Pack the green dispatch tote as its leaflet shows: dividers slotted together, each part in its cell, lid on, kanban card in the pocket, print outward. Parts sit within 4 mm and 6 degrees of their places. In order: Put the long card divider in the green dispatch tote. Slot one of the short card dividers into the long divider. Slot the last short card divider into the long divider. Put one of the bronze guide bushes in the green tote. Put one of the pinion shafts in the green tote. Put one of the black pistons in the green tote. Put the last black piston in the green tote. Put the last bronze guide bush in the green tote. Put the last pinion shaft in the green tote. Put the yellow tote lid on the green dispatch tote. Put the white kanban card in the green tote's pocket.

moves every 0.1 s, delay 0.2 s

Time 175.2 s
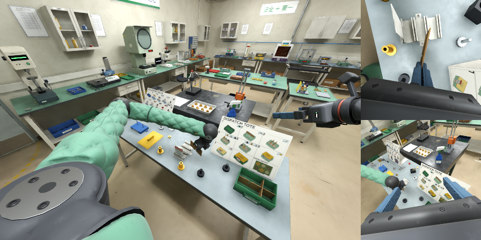C535 R595561346480554582597496526110e653628239 L528660385484595527587500550002e415582393

L536498471500519500500e539503506
L537499471500519499500e539506504
L536499472500518499500e538503504
L535499472500518500500
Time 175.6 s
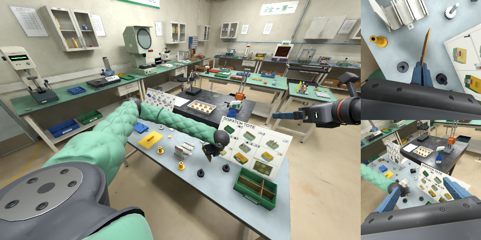C535 R594561346480554582597496526110e653628239 L544660374492595530597500524002e430583395

L535498472500518500500
L537498472500519500500
L536498472500518499500
L536498471500519499500e539502498
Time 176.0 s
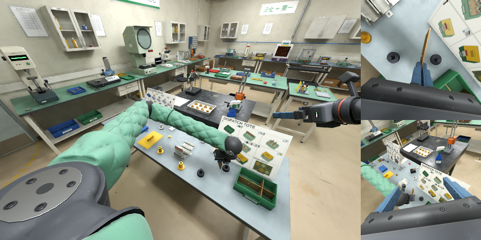C535 R594561346480554582597496526110e653628239 L558660363500595531600500498002e445584396

L535499472500518500500e539499498
L535499472500518500500e540500496
L535499471500519500500e538501495
L535498471500519499500e537501494
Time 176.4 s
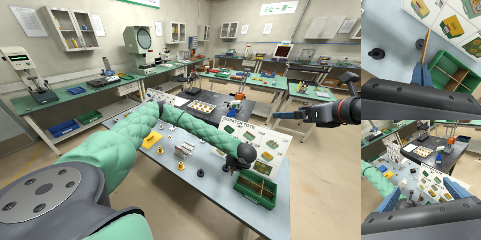C535 R594561346480554582597496526110e653628239 L574660351508595530596501471002e461584395

L534499473500518499500e536501493
L531501475499516500500
L522505481499512500500
L513511488500508499500
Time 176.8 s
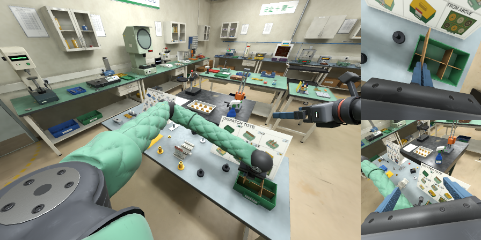C535 R594561346480554582597496526110e653628239 L587660341515595527586500450002e473584394

L504509496
L500503498
hold
hold
